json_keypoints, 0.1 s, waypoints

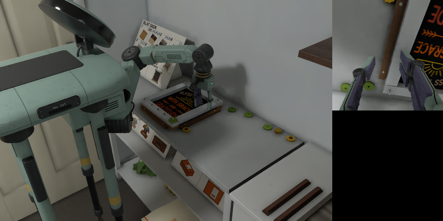R 625 -66 83, 6 2 -100, -22 98 1, 49. Base. Camera -187 -972 848, 46 70 -55, 81 -58 -5
{"arm": {"points": [617.2, -68.6, 202.8, 632.3, -99.5, 82.8, 617.3, -32.4, 83.3]}, "base": [0.0, 0.0, 0.000]}

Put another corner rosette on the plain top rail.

{"arm": {"points": [724.7, -89.7, 203.0, 732.2, -122.6, 82.9, 722.8, -54.5, 83.3]}, "base": [0.2, -0.2, 0.000]}
